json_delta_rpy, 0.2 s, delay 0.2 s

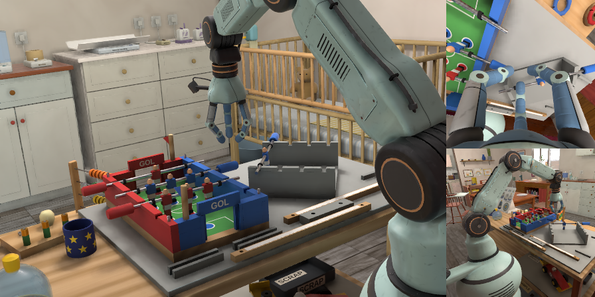R -23 -607 148, -5 -9 -100, -99 -10 5, 28, tips 0 -22 146, 19 11 147, -19 11 147. Base. Camera 519 505 489, -41 -87 -29, -89 44 -7

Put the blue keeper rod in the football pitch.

{"arm": {"position": {"x": -30.6, "y": 4.4, "z": -2.3}, "rotation": {"roll": -0.6, "pitch": -1.0, "yaw": -14.7}}}
